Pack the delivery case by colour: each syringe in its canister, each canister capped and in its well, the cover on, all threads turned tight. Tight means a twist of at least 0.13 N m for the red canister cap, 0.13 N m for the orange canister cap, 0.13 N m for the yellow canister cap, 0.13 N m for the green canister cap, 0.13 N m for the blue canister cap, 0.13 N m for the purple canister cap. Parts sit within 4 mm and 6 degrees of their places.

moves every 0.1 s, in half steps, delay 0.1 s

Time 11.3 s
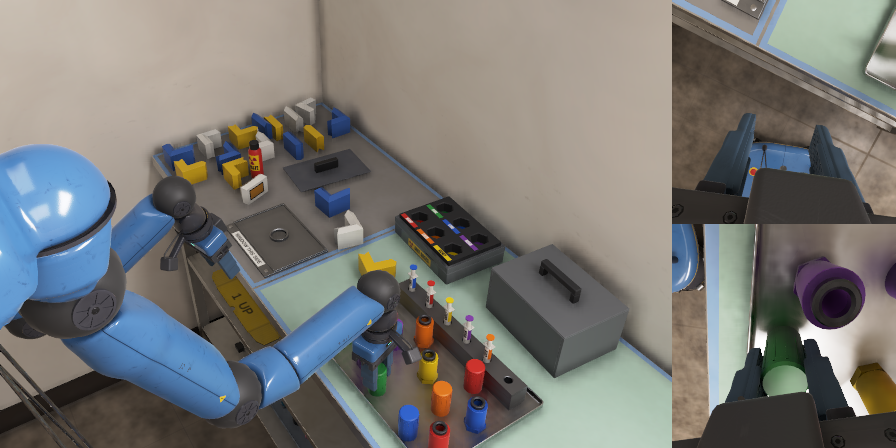C538 R512766467500600500563500578035e454706412 L437732513523594525573500432050e360713466

R500446500500492500500
R498430501500482500500
R495422511500464500500
R490422524500446500500
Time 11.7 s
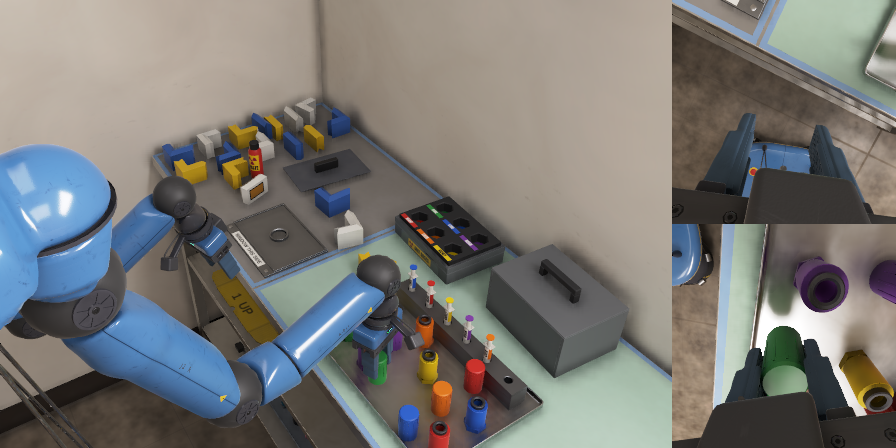C538 R512758467500600500559500580035e454706413 L437732513523594525573500432050e360713466

R480426553498428500500
R470436577498414500500
R464448594500410500500
R460462599500414502500
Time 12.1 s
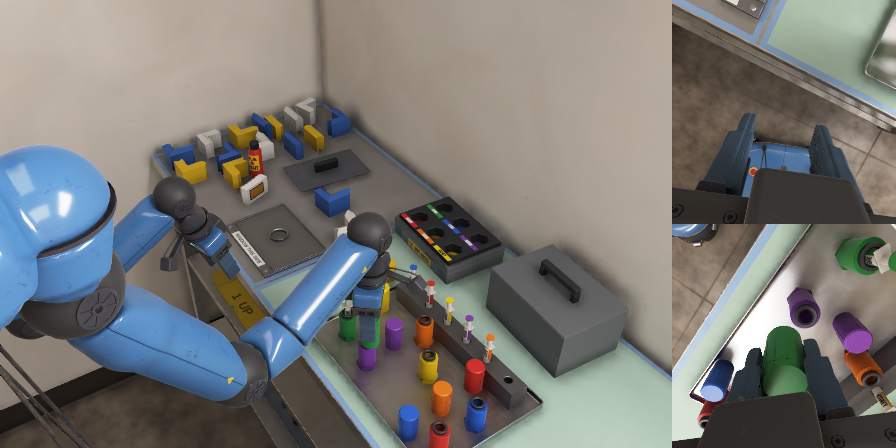C538 R508740478501600500508500600035e456702421 L437732513523594525573500432050e360713466

R461474595500418500500
R466484584502424500500
R477500556502444500500
R489510528502466500500
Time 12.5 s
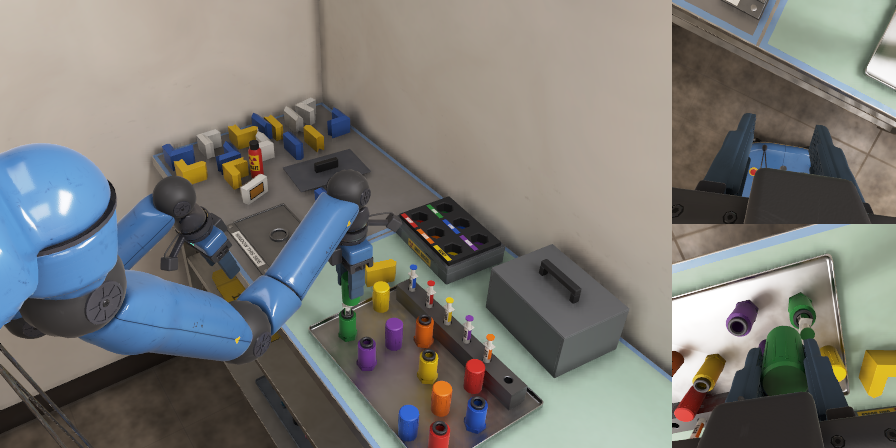C538 R501734497500600499453501588035e457694434 L437732513523594525573500432050e360713466

R496508507502484500500
R500502500
hold
hold
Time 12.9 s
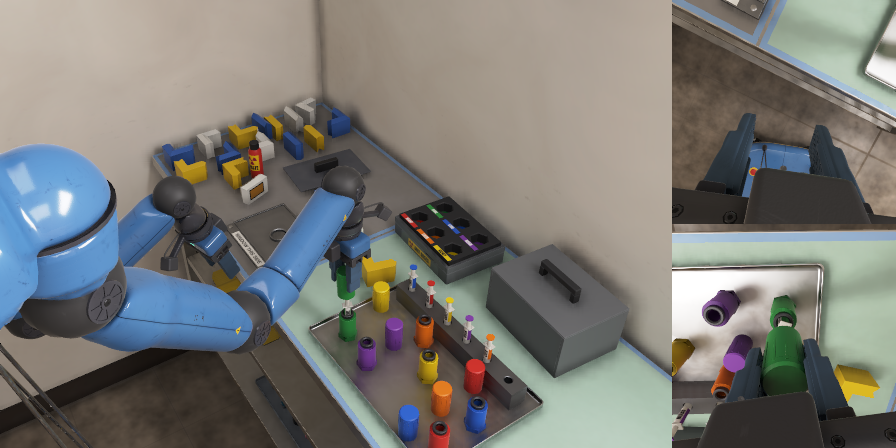C538 R498736503500600500434500575035e457692436 L437732513523594525573500432050e360713466

R500508502
R501522502
R502536500
R500544498
